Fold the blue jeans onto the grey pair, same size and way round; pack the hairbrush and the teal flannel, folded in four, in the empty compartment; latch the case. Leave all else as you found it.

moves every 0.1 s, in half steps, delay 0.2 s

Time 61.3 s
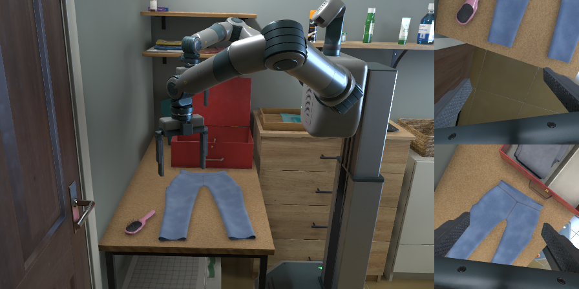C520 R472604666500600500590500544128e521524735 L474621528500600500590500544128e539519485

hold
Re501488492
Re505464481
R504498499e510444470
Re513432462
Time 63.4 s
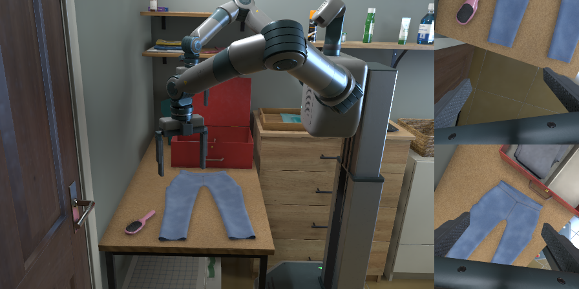C520 R472604666500600500590500544128e529497718 L474621528500600500590500544128e539519485

R502446502e496456499 L504446501e494454503
R502434502e498448498 L504434501e497444505
R502436502e498448498 L502434502e495444505
R502442502e496450499 L502440502e493448505
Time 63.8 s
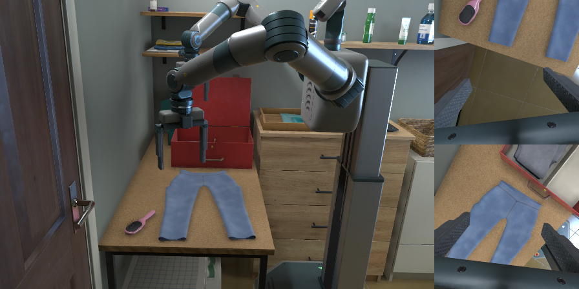C520 R472596666500600500590500544128e529490718 L474613528500600500590500544128e540511485

R502444502e496452499 L502442502e493448505
R502448502e494454499 L502446502e493450505
R502446502e496452499 L502446502e493450505
R504448501e493452497 L502446502e492452503
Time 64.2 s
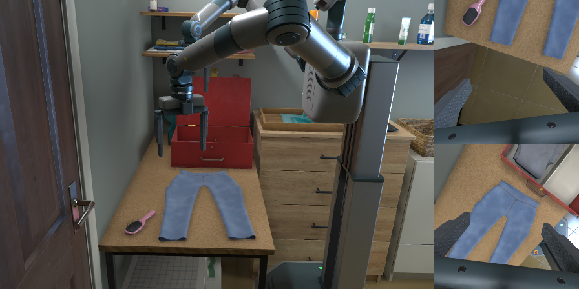C520 R472586666500600500590500544128e529480718 L474603528500600500590500544128e540502485

R504444501e493450497 L502444502e492450503
R504442501e495450497 L502442502e492448503
R502444502e493452497 L504444501e493448505
R502446502e493452497 L504444501e493448505
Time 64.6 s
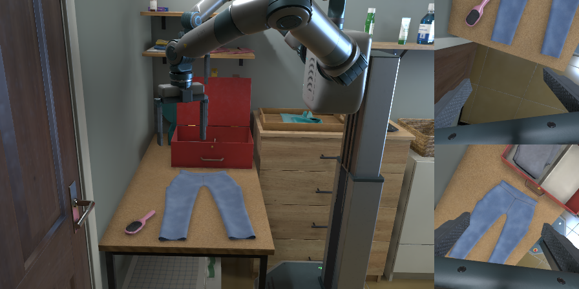C520 R472577666500600500590500544128e529471718 L473594528500600500590500544128e540493485

R502450502e493452497 L502448502e493450505
R502458502e491456495 L502456502e489454506
R503470504e489470496 L502470502e488468504
hold
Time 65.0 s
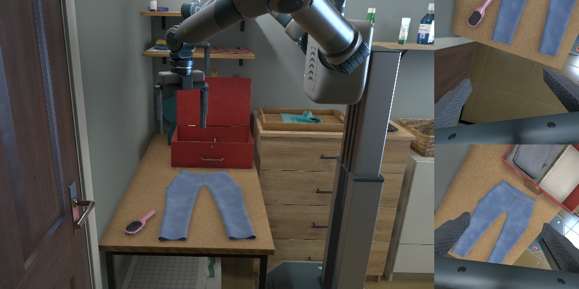C520 R472568666500600500590500544128e529462718 L474586528500600500590500544128e540484485

R502494502
hold
hold
hold
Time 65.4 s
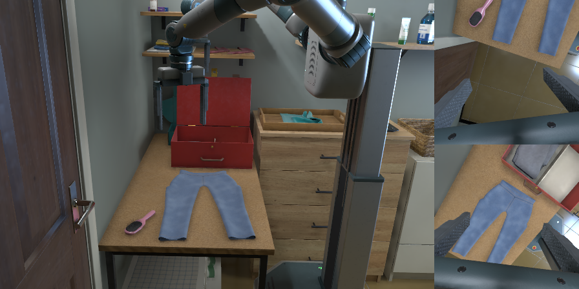C520 R472567666500600500590500544128e528460718 L473584528500600500590500544128e539481485

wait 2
L503494495
L504492487498500502500
L505488477499498504500
L506484469499498504500
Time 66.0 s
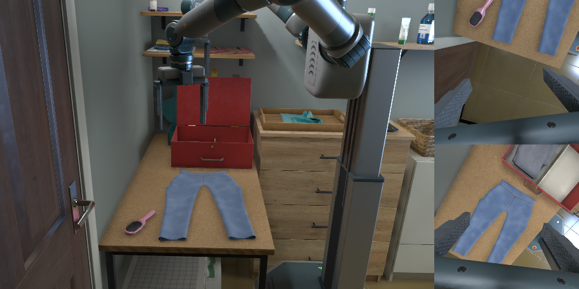C520 R472567666500600500590500544128e528460718 L474584527500600500590500544128e540481484

L506480461499498506500
L509478452497500507500
L512476446497500508500e539496476
L513474439497500508500e545496473
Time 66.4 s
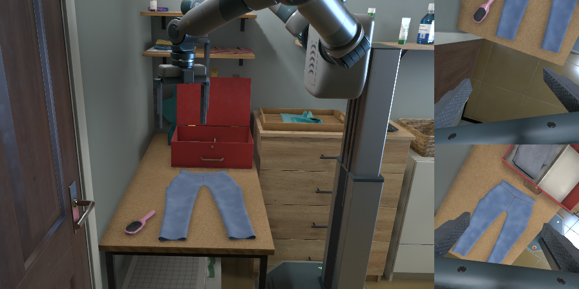C520 R472567666500600500590500544128e529460718 L474581521496600499589504545128e545481480

L517472435497498510500e552500468
L520474430497498510500e557506463
L524476428497498510500e563512460
L526478427498500512500e567516460
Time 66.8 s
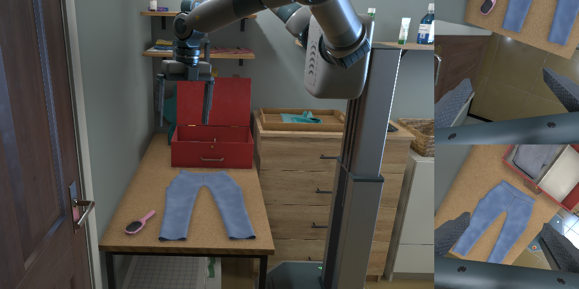C520 R472567666500600500590500544128e529460718 L476577509491600498588509546128e555481474

L530482429498500512500e571522459
L532486431500502512500e573530459
L533492435500502512500e573540459
L532498441502504514500e573550459
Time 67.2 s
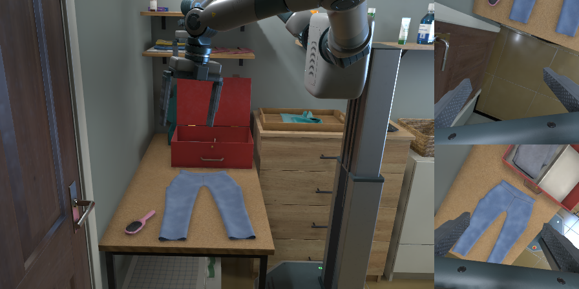C520 R472567666500600500590500544128e528460718 L480574496483599498588516546128e568485466

L531504449502504514500e569556462
L530510459502506514500e567566464
L528516470504506514500e560572469
L523524480506506513500e554584472
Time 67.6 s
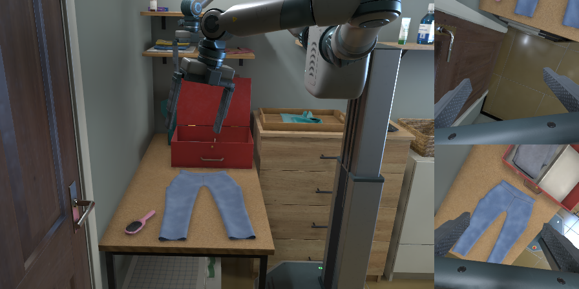C520 R472567666500600500590500544128e528460718 L485575487475597500587523544128e582496458

L518536487508504513500e545590477
L515554492513500508500e538602480
L514576498521492503500e522614487
Re495502497 L511596506528486498500e513620494
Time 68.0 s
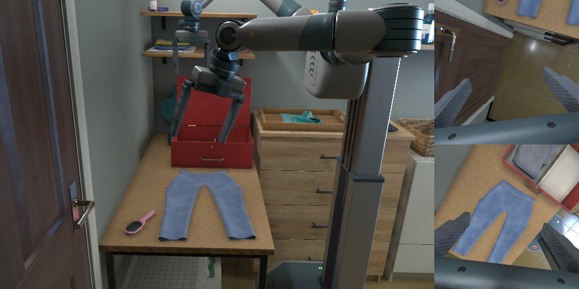C520 R472567666500600500590500544128e528460718 L488581483468595506586527543128e591513454

L509616521531482493500e500628502
L502630538535480489500e485630510
L495638559534482487500e472636518
L486642581534486485500e458644528
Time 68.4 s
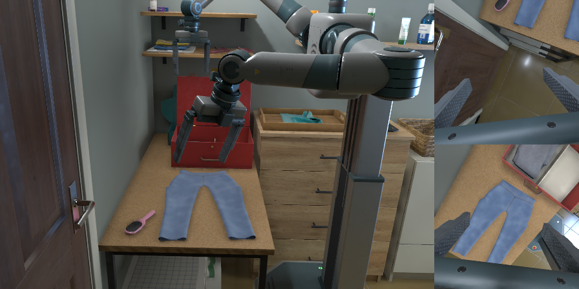C520 R472567666500600500590500544128e528460718 L489599485470593520582515555128e593533453

L478640598532492485500e443640539
R503498504 L472634609526498484500e430626547
L470626610516506486500e421610552
L469618606504512487500e413594555
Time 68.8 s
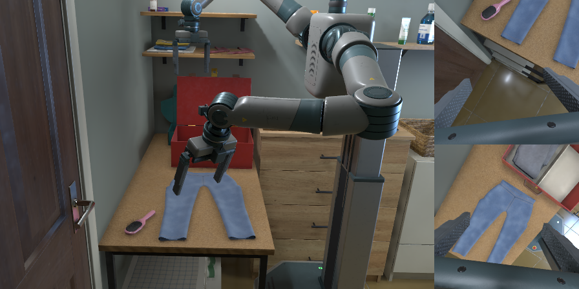C520 R472567666500600500590500544128e528460718 L486624500477590536579496561128e585556459

L470608595494520489500e410580560
L470598587487526492500e406568562
L470586581483530492500e404554565
L469576577481530495500e404544565
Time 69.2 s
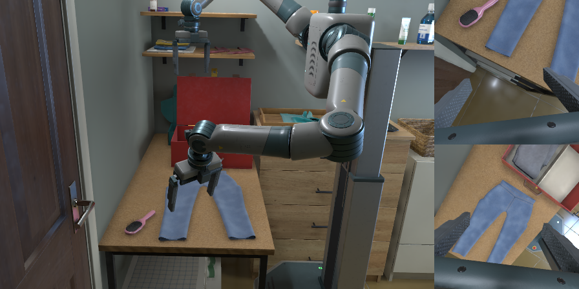C520 R472567666500600500590500544128e529460718 L480644516488592538585490552128e570571468

L466564574479532495500e405534567
L465552568477532497500e409524566
L465540562476530500500e413516565
L463530554476528500500e418508563
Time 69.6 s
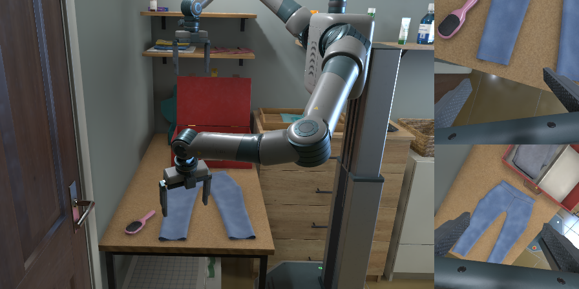C520 R472567666500600500590500544128e529460718 L474656529497596529593492537128e555577479

L465522548476528502500e422504560
L464514542478526501500e428498557
L467508535478524503500e435496552
L468502529480520503500e442494549
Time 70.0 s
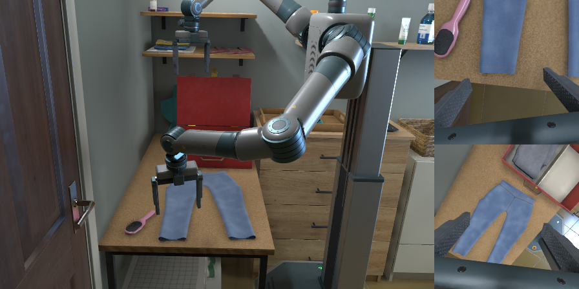C520 R472567666500600500590500544128e529460718 L468661537501599516598496522128e542578489

L471500524482518503500e450492544
L475498520484514502500e455492539
L480498515486512502500e464492534
L484496513490510501500
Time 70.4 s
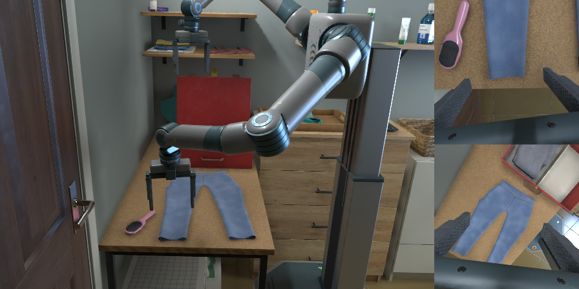C520 R472567666500600500590500544128e529460718 L462662542501600505599499511128e534577496

L489494508
L495496505496504501500
hold
L502498502
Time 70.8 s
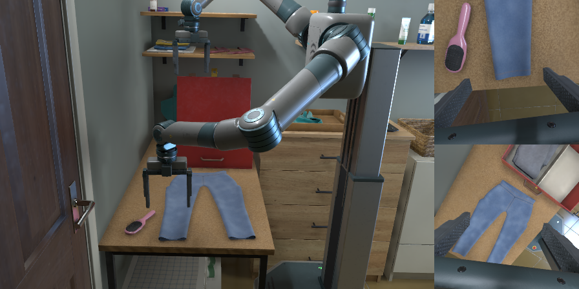C520 R472567666500600500590500544128e529460718 L460662543501600500600499506128e530576499

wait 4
L504498499
hold
hold
hold
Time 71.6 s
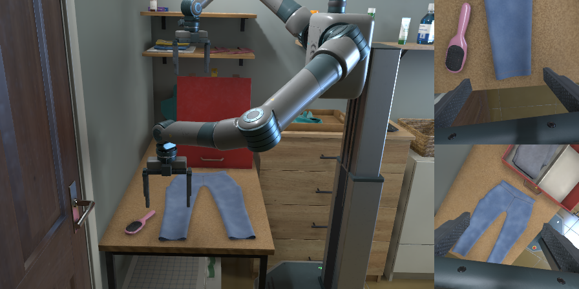C520 R472567666500600500590500544128e529460718 L460662543500600500600500506128e530576499

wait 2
R504500499
R507504495498500498500
R511508490495500497500
R514512486493502495500
R515516482493502495500e483526507
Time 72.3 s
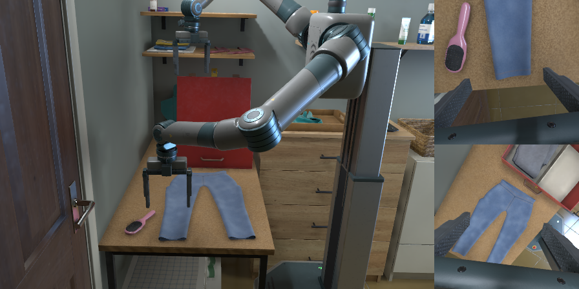C520 R473567665501600499590500544128e528460718 L460662543500600500600500506128e530576499

R519520477491504493500e481532509
R522522472491504491500e479536511
R526522470488504490500e477538511 L502496500
R528524468488504490500e476542514
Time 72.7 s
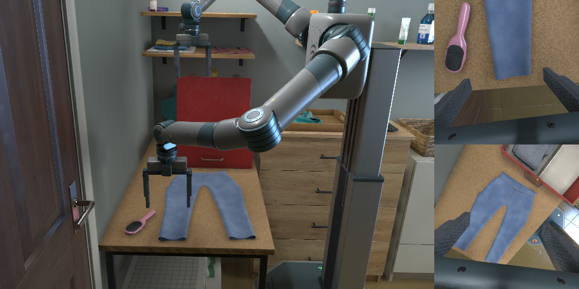C520 R475571661504600494590498543128e526464719 L460662543500600500600500506128e530576499

R531526463486504488500e474546516
R535528461484506486500e474552518
R538528458484508484500e475556520
R540528456481508483500e475560522
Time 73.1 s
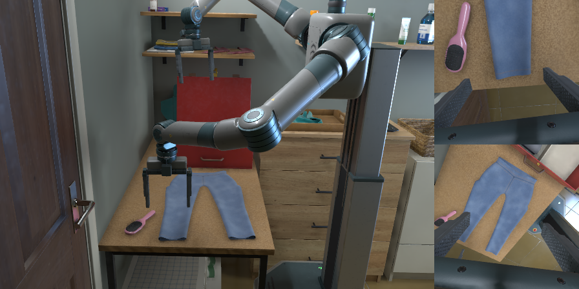C520 R480575655511598487591495541128e523471722 L460662543500600500600500506128e530576499

R544528453481510483500e475566522
R545526451479510481500e475570524
R547522451479512479500e477574526
R549520450478512477500e478580528
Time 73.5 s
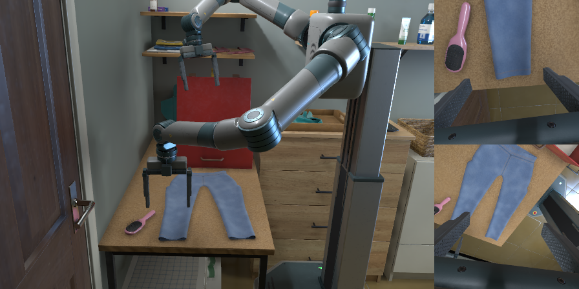C520 R486580647520595476593490536128e519480726 L460662543500600500600500506128e530576499

R550518452478512477500e482580529
R552514452478514475500e484586531
R552510454478514475500e489588532
R550506456478516473500e490592530
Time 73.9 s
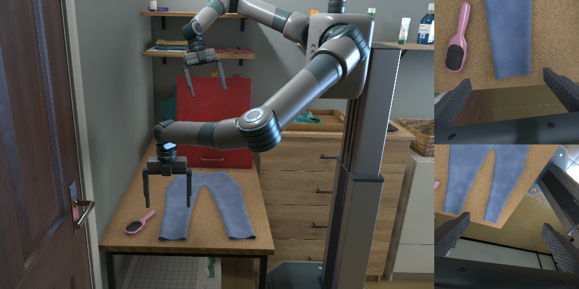C520 R494584638530588462593481531128e516492731 L460662543500600500600500506128e530576499

R548502459476518471500e497594535
R547498461475520469500e501598536
R502496502498500500500
hold
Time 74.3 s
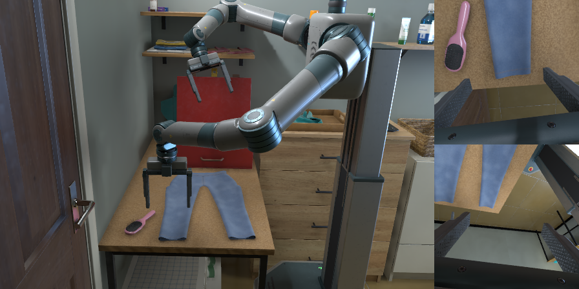C520 R499585633535582455593476528128e516501734 L460662543500600500600500506128e530576499

hold
R503500504500500500500
hold
R503500504
R504498497500498500500
R507500491500496500500
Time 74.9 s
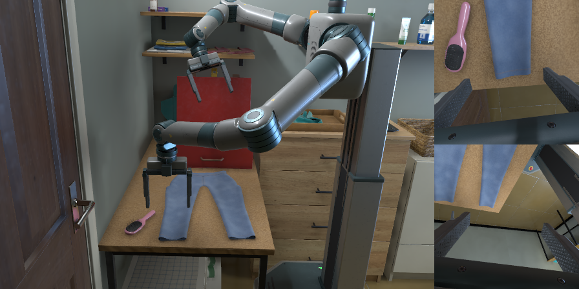C520 R499585633536582454593475528128e516501734 L460662543500600500600500506128e530576499

R512498484500494500500
R517498475500494500500
R517496461498496500500
R514494445496500501495
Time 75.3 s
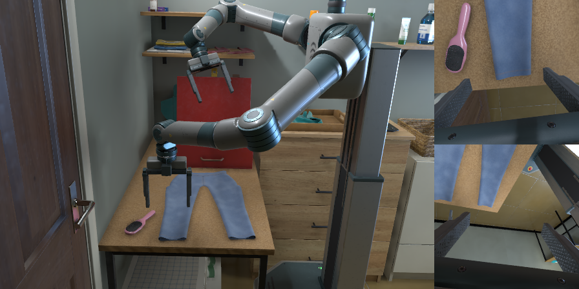C520 R500585631537581455592475531128e514501732 L460662543500600500600500506128e530576499

R512490433494506499500 L502498502
R511486426492510499495
R510484420490512497500e480504460
R510482416487514496496e480506459
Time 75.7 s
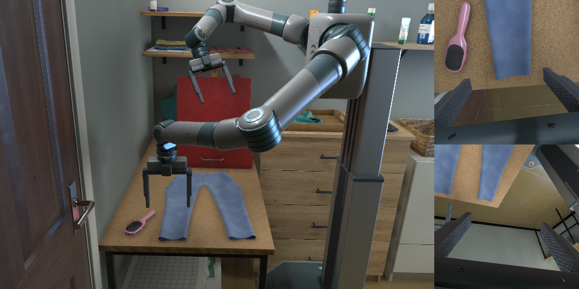C520 R502583620536580452592476529120e511501726 L460662543500600500600500506128e530576499

R511480411485516496500e480510459
R511480409485518494496e482510462
R511480411485520492500
R508480414484522490495
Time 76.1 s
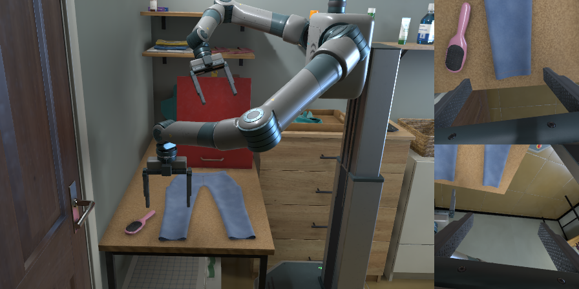C520 R503581605534575444594475523112e508501719 L460662543500600500600500506128e530576499

R506478418484524490500
R505478422484526488495
R504478429482530486500
R501478437482532485495
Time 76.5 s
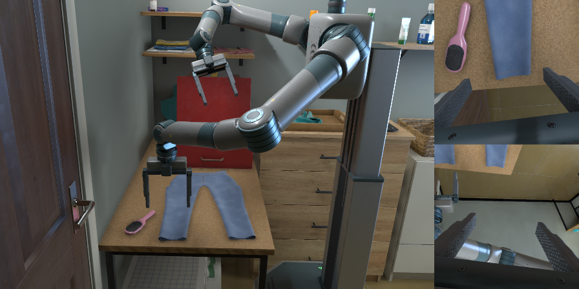C520 R504577591530568433595471513102e505502713 L460662543500600500600500506128e530576499

R496476446483534482500
R491476455483534482495
R488478461483536480500
R485480466483536480495
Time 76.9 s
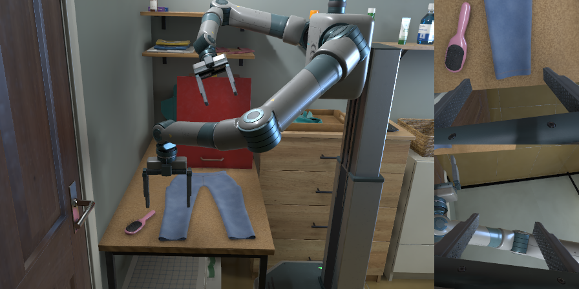C520 R503574580522559422593462498092e504504711 L460662543500600500600500506128e530576499

R479480469483538478500
R474482474485538478494
R470484476485538478500
R465484481485538478495
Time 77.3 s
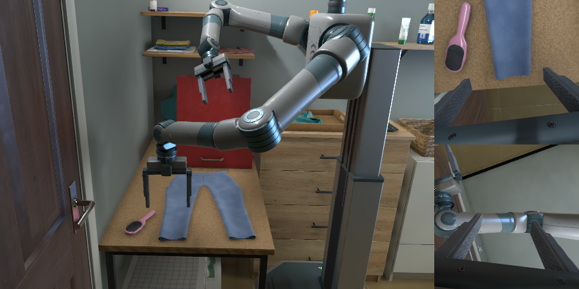C520 R499571574511549413585450482081e504505710 L460662543500600500600500506128e530576499

R461486483485540478500
R458488488485540478495
R454490493485540478500
R449494497483540478495
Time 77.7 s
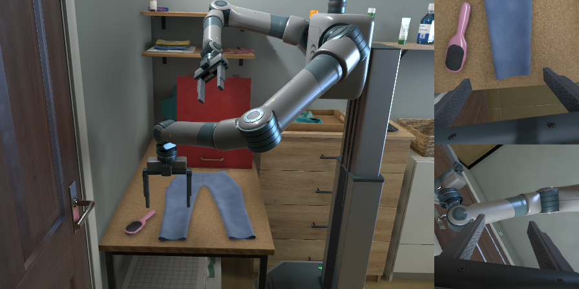C520 R492569571496540409572437469071e504505709 L460662543500600500600500506128e530576499

R446496502483540478500
R441498509485540480495
R437496513485540482500
R438498517486540484496
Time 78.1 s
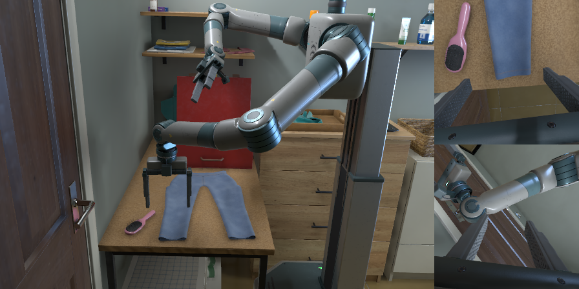C520 R483568571479533408554426461061e503509709 L460662543500600500600500506128e530576499

R438500519486538484500
R439498523486538486496
R439498525486536486500
R442498529486534488496
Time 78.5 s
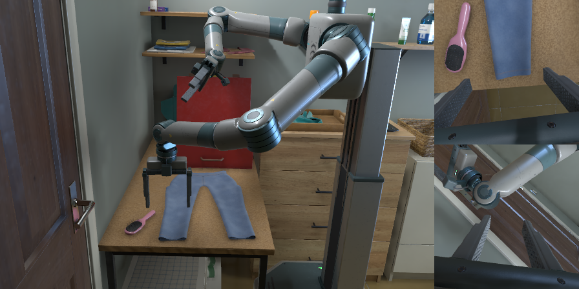C520 R472568573462528412537418457053e502513710 L460662543500600500600500506128e530576499

R446498530486532488500
R450498530488530490497
R456498529489528492500
R460494528489528494500
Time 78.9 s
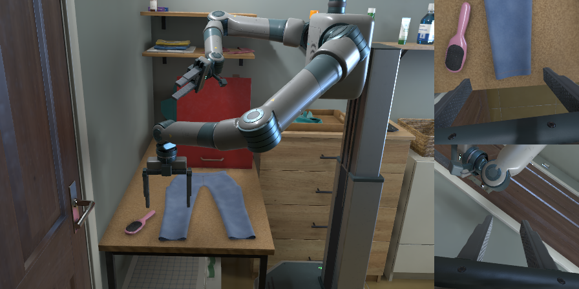C520 R462568578448525418523412458046e502517711 L460662543500600500600500506128e530576499

R464492528489524494500
R471492524491520495500
R483494519493514497500
R494496511496506499497
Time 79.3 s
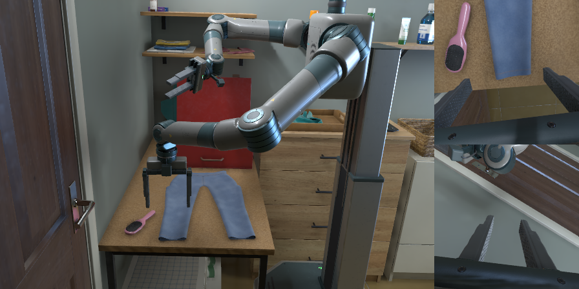C520 R455568582438523425513409461046e502520712 L460662543500600500600500506128e530576499

R499498506498502500500
R502498502
hold
hold
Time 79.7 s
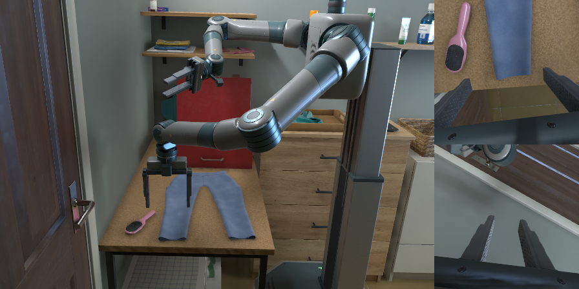C520 R454568584436522427512408462043e503522712 L460662543500600500600500506128e530576499

hold
hold
hold
hold
R505496503
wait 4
Re503538510 Le495500507
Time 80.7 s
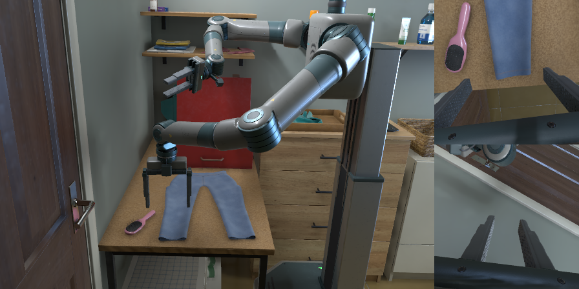C520 R454567584436522427512408462043e502521712 L460662543500600500600500506128e530576499

Re507570521
Re512596525
R502498502e515606520
Re519608517
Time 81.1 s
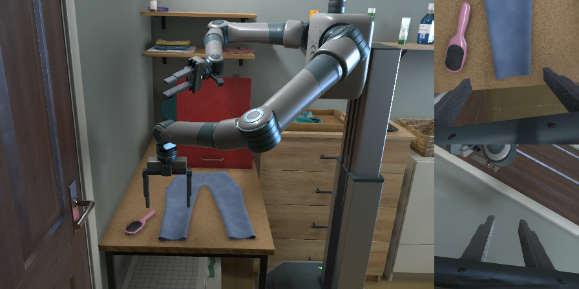C520 R454567583436522427512408462043e503530715 L460662543500600500600500506128e530576499

Re522610511
Re523604507
R503496504e526606500
R503496504e529606494
